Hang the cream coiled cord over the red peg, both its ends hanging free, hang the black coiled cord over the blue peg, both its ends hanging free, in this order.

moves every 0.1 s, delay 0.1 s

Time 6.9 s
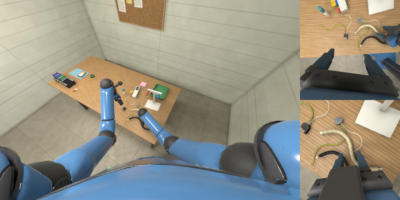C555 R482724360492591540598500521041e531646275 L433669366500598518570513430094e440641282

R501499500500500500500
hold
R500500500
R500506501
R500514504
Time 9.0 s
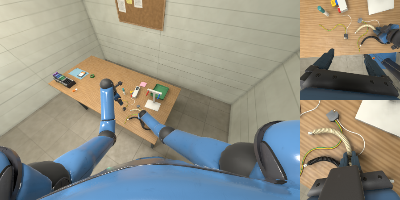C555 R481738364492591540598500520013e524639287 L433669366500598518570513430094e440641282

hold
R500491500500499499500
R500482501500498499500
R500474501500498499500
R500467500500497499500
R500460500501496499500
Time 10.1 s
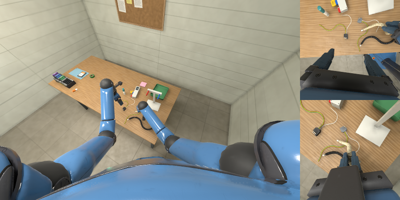C555 R482701366490591540593494536013e532646276 L433669366500598518570513430094e440641282

R505459518501482493500
R506467521502479492500
R508476522503477492500
R508482522503478492500
R507487522502479492500
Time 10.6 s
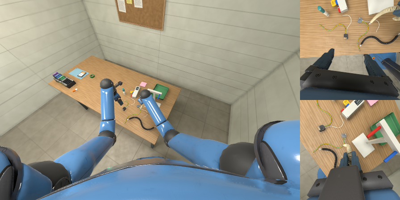C555 R485685375488591539573481566013e531643283 L433669366500598518570513430094e440641282

R506491520502480493500
R506494517502483494500
R505496514502486495500
R504497511502490497500
R503498507502493498500
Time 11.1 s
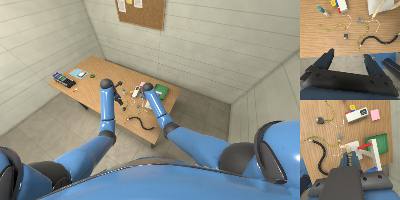C555 R489681386486592538544471585013e531638292 L433669366500598518570513430094e440641282

hold
R500499501500499499500
R500499500
hold
hold
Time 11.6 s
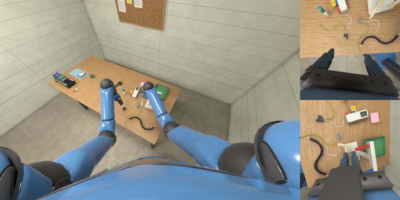C555 R489681387486591538540470586013e530637293 L433669366500598518570513430094e440641282

hold
hold
hold
hold
hold
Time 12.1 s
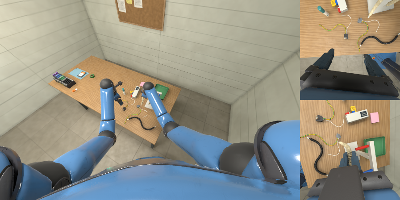C555 R489681387486591538541470586013e530637292 L433669366500598518570513430094e440641282

hold
hold
R504500508
R508501517
R511502523500500501500
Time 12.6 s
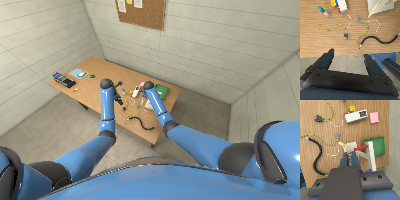C555 R490681389486591538541470586013e531637294 L433669366500598518570513430094e440641282

R512502525
R511504522
R508507516
R505509509 L500499499
R502509504500500500517
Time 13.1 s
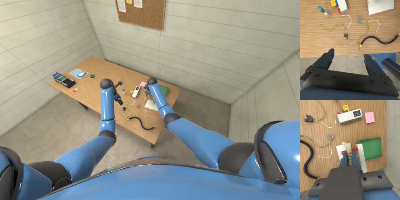C555 R496684401485591538541471587013e531630303 L433669366500598518570513430094e440641282

R501506501
hold
hold
hold
hold
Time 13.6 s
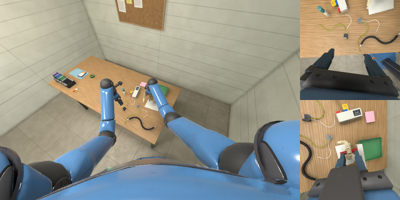C555 R496686401485591538541471587030e531629304 L433669366500598518570513430094e440641282

hold
hold
hold
R501488497
R501478493500501500500
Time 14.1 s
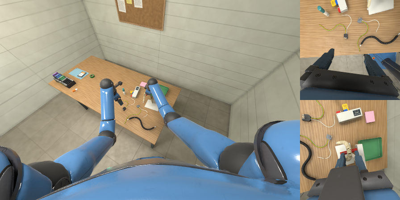C555 R496684401485591538541471587030e532630303 L433669366500598518570513430094e440641282

R498478482500505502500
R495486470499509504503
R492503462498513505500
R489519459498515506504
R488526458497516506500
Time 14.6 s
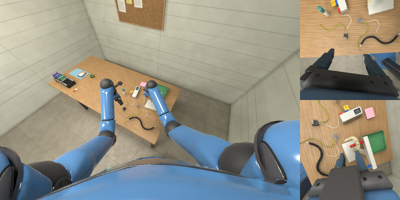C555 R493682385486591539558476578034e533640289 L433669366500598518570513430094e440641282

R488527458497516506500
R488527458498516506500
R488526458498516507503
R488526458498516507500
R488526458498516506500
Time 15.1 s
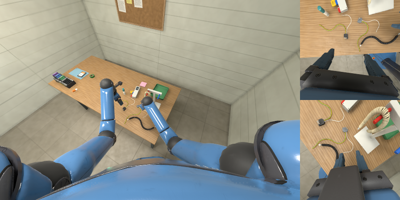C555 R486697361487591539582488556037e536648271 L433669366500598518570513430094e440641282

R488528459497515506500
R489531462498514507500
R491536468498513506500
R492540476498510504503
R494539487499506503500
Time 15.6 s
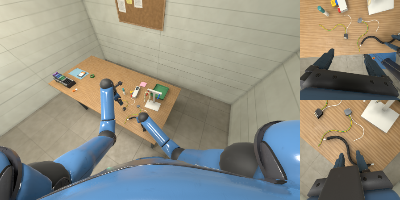C555 R481713343488591539594498535037e540651261 L433669366500598518570513430094e440641282

R497533495500503502500
R499519498
R499505499500500500500
hold
R500499500
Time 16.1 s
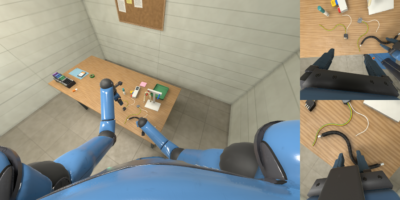C555 R479725341488591539595500530040e539651261 L433669366500598518570513430094e440641282

hold
hold
hold
hold
hold
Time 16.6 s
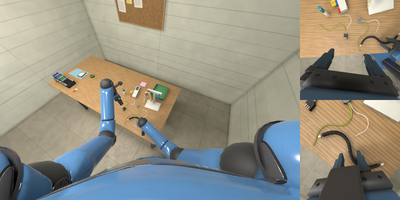C555 R479725341488591539595500531040e539651261 L433669366500598518570513430094e440641282

hold
hold
hold
hold
hold
R500509501
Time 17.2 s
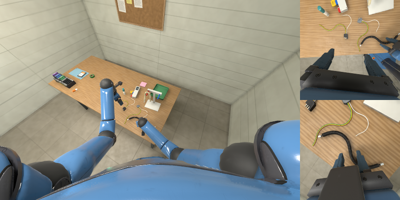C555 R479725341488591539595500531040e539651261 L433669366500598518570513430094e440641282

R499518503
R498522504499500500500
R498522504
R499519504
R499514503
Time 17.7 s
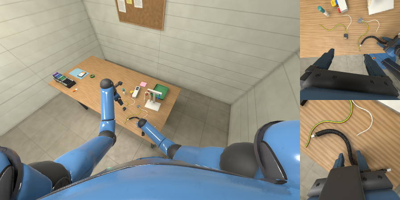C555 R478736343488591539595500531040e534649266 L433669366500598518570513430094e440641282

R499508501
hold
R500499499
R501499499500499500460
hold
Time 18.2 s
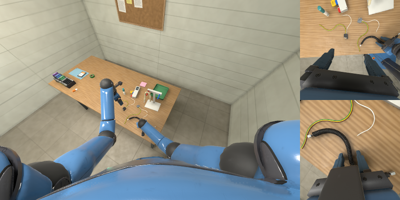C555 R478738343487591538595500531040e533648267 L433669366500598518570513430094e440641282

R500500500
hold
hold
hold
R500500500
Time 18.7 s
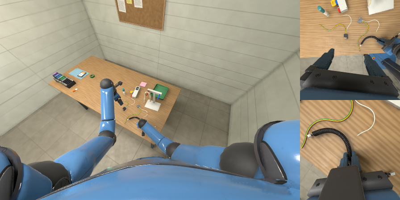C555 R478738343487591538595500531013e533648267 L433669366500598518570513430094e440641282

hold
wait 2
R500491500
R501480500500499499500
R501471501500498499500
R501464501501497499500
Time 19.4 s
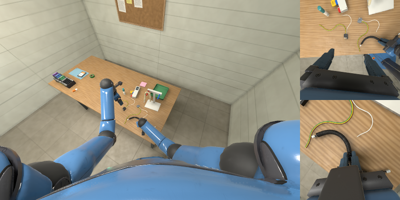C555 R478730343487592538594499533013e536649264 L433669366500598518570513430094e440641282

R501457501501496498500
R502452501501496497500
R503449503501496497500
R505449504501494497500
R510450509501492496500
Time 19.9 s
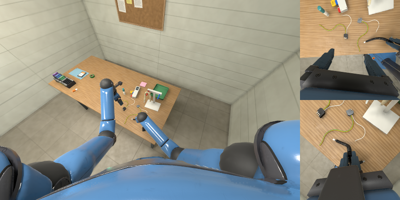C555 R480704344488591539591495541013e539651261 L433669366500598518570513430094e440641282

R516452514501489494500
R523459521502486493500
R530468526502484492500
R535478530503482491500
R538485533503481490500
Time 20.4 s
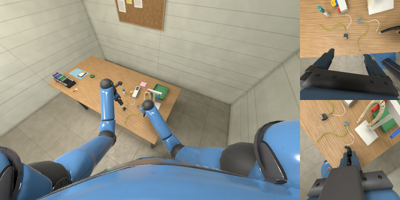C555 R492684355489591539577483562013e540650265 L433669366500598518570513430094e440641282

R539492532503481490500
R536495531503482491500
R532498526502485492500
R526498521502488493500
R519498516502491495500
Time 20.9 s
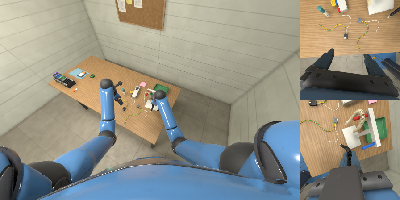C555 R513681372491591539547469583013e542647275 L433669366500598518570513430094e440641282

R513498511501493496500
R507499505
hold
R500499500
hold
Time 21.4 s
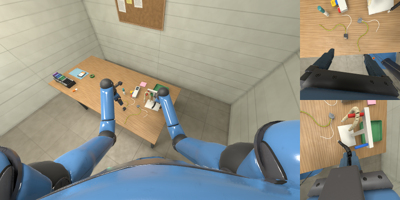C555 R517681375492591540540467585013e543647277 L433669366500598518570513430094e440641282

hold
hold
hold
hold
hold
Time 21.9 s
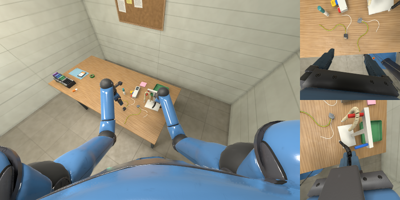C555 R516681375492591540540467585013e543647278 L433669366500598518570513430094e440641282

hold
R503500508
R507501518
R509501524500499500500
R510502525
